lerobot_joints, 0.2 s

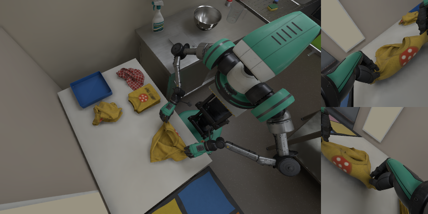R joints 29 59 -55 128 7 -46 66, 455 -110 892, 30 22 -93, 91 23 35, 0, tips 17 35 124, 23 51 126, 3 49 126, -13 47 122, -28 49 109. L joints 36 64 -62 128 6 -43 71, 455 125 891, 30 -22 -93, -91 24 -35, 1, tips 17 -34 125, 22 -51 126, 3 -49 126, -12 -47 122, -28 -49 110. Torso joints 291. Base. Camera 743 164 1916, -28 -34 -90, -83 55 5
{"right_j1.pos": 28.7, "right_j2.pos": 59.1, "right_j3.pos": -55.0, "right_j4.pos": 127.7, "right_j5.pos": 6.6, "right_j6.pos": -46.4, "right_j7.pos": 65.9, "right_grip.pos": 0, "right_thumb_x.pos": 17.0, "right_thumb_y.pos": 35.2, "right_thumb_z.pos": 124.4, "right_index_x.pos": 22.6, "right_index_y.pos": 51.0, "right_index_z.pos": 125.9, "right_middle_x.pos": 3.4, "right_middle_y.pos": 48.7, "right_middle_z.pos": 126.2, "right_ring_x.pos": -12.7, "right_ring_y.pos": 47.1, "right_ring_z.pos": 122.0, "right_little_x.pos": -27.6, "right_little_y.pos": 48.8, "right_little_z.pos": 109.2, "left_j1.pos": 35.6, "left_j2.pos": 64.4, "left_j3.pos": -62.3, "left_j4.pos": 127.8, "left_j5.pos": 6.1, "left_j6.pos": -42.9, "left_j7.pos": 71.2, "left_grip.pos": 1, "left_thumb_x.pos": 17.1, "left_thumb_y.pos": -34.4, "left_thumb_z.pos": 124.6, "left_index_x.pos": 21.5, "left_index_y.pos": -51.0, "left_index_z.pos": 125.9, "left_middle_x.pos": 2.9, "left_middle_y.pos": -48.9, "left_middle_z.pos": 126.2, "left_ring_x.pos": -12.2, "left_ring_y.pos": -46.9, "left_ring_z.pos": 122.0, "left_little_x.pos": -27.8, "left_little_y.pos": -49.1, "left_little_z.pos": 109.5, "t1.pos": 291.4, "forward.pos": 0.0, "left.pos": 0.0, "turn_left.pos": 0.0}

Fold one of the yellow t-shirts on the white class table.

{"right_j1.pos": 22.7, "right_j2.pos": 60.9, "right_j3.pos": -55.0, "right_j4.pos": 129.3, "right_j5.pos": -1.1, "right_j6.pos": -43.7, "right_j7.pos": 69.8, "right_grip.pos": 0, "right_thumb_x.pos": 19.4, "right_thumb_y.pos": 68.8, "right_thumb_z.pos": 108.3, "right_index_x.pos": 18.2, "right_index_y.pos": 29.5, "right_index_z.pos": 115.7, "right_middle_x.pos": 5.0, "right_middle_y.pos": 38.4, "right_middle_z.pos": 120.6, "right_ring_x.pos": -12.7, "right_ring_y.pos": 47.9, "right_ring_z.pos": 121.9, "right_little_x.pos": -27.6, "right_little_y.pos": 49.0, "right_little_z.pos": 109.2, "left_j1.pos": 31.2, "left_j2.pos": 66.4, "left_j3.pos": -63.9, "left_j4.pos": 129.3, "left_j5.pos": -2.4, "left_j6.pos": -40.6, "left_j7.pos": 76.7, "left_grip.pos": 0, "left_thumb_x.pos": 18.9, "left_thumb_y.pos": -68.2, "left_thumb_z.pos": 109.0, "left_index_x.pos": 18.7, "left_index_y.pos": -29.8, "left_index_z.pos": 115.8, "left_middle_x.pos": 4.9, "left_middle_y.pos": -38.5, "left_middle_z.pos": 120.4, "left_ring_x.pos": -12.5, "left_ring_y.pos": -47.1, "left_ring_z.pos": 121.8, "left_little_x.pos": -27.8, "left_little_y.pos": -49.1, "left_little_z.pos": 109.5, "t1.pos": 290.9, "forward.pos": 0.0, "left.pos": 0.0, "turn_left.pos": 0.0}
